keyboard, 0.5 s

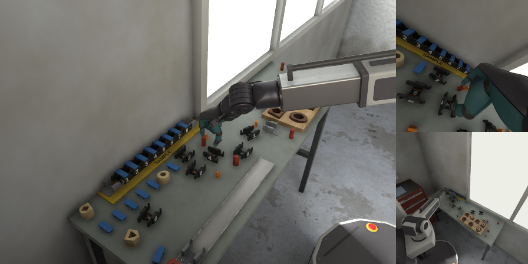R 39 675 828, 1 100 1, -64 0 77, 27, tips 15 16 122, 15 79 123, 6 36 87, -8 32 78, -18 32 70. Base. Camera 761, 0 62 79, 100 0 0

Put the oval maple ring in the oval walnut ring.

> a99 f6 s79 q16
